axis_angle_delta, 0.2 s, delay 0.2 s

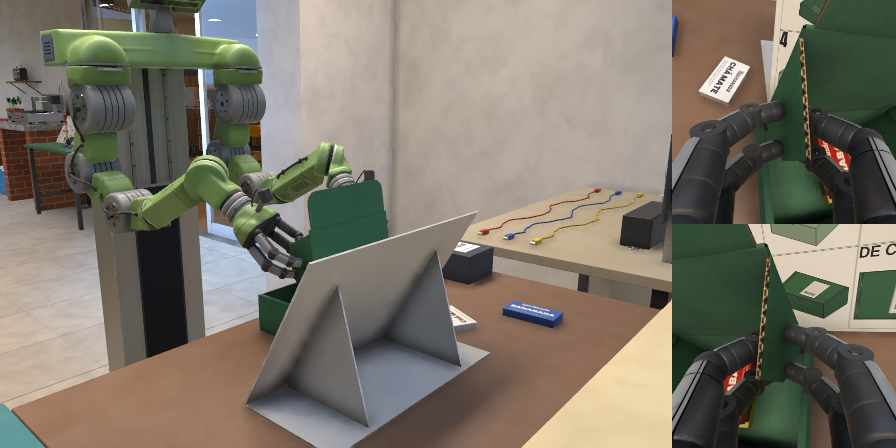R 640 -115 157, 76 24 -61, 15 -97 -20, 0, tips 18 -8 147, 18 6 146, -18 6 146, -18 -8 146. L 641 107 158, 75 -26 -61, -16 -97 20, 0, tips 18 9 144, 18 -6 143, -18 -6 143, -18 8 144. Base. Camera 1400 -823 484, -66 71 -23, 73 68 -1

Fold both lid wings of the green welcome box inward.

right position: -2.1 0.3 -2.1; rotation: 0.11 -0.99 0.07 16.6; thumb: 0.0 1.2 -0.6; index: 0.0 -1.6 -0.8; middle: 0.0 -1.6 -0.7; ring: 0.0 1.6 -0.8
left position: -1.9 -0.3 -2.1; rotation: -0.12 -0.99 -0.04 16.7; thumb: 0.0 -0.5 -0.3; index: 0.0 0.7 -0.3; middle: 0.0 0.7 -0.2; ring: 0.0 -0.9 -0.4
